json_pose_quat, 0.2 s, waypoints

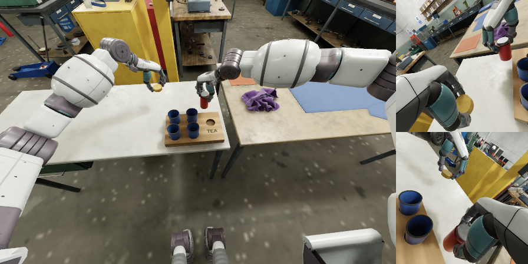R 744 -98 941, 1 0 -100, 81 59 1, 39, tips 21 26 153, 30 88 154, 5 82 154. L 824 166 965, 0 0 -100, -67 74 0, 43, tips 21 -24 153, 30 -89 154, 6 -85 155. Base. Camera 179 -7 1444, 55 -5 -84, -9 -100 0
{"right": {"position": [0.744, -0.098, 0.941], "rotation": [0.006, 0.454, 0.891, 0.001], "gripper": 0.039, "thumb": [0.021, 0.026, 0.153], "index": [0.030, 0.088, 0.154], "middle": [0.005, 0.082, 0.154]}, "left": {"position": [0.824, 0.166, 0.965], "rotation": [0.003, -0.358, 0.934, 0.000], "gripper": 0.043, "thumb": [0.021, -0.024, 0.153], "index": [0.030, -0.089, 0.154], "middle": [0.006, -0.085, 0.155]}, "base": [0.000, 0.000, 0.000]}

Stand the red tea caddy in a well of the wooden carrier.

{"right": {"position": [0.717, -0.113, 0.941], "rotation": [0.003, 0.455, 0.891, -0.001], "gripper": 0.024, "thumb": [0.022, 0.039, 0.151], "index": [0.030, 0.079, 0.152], "middle": [0.006, 0.077, 0.152]}, "left": {"position": [0.809, 0.150, 0.965], "rotation": [0.002, -0.356, 0.934, 0.000], "gripper": 0.028, "thumb": [0.022, -0.041, 0.150], "index": [0.029, -0.079, 0.152], "middle": [0.006, -0.078, 0.153]}}
